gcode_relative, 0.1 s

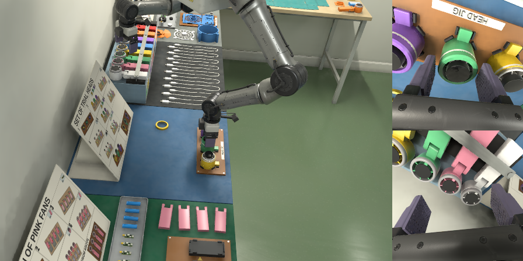R 150 -261 247, 0 -7 -100, -7 99 -7, 94. L 95 286 67, 0 0 -100, 55 84 0, 64. Base. Camera 1015 1210 1182, -52 -57 -64, -78 62 9

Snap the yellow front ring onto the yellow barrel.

T2 G91 G1 X1.2 Y-4.2 Z10.2 A0.0 B0.0 C0.0 S70.6
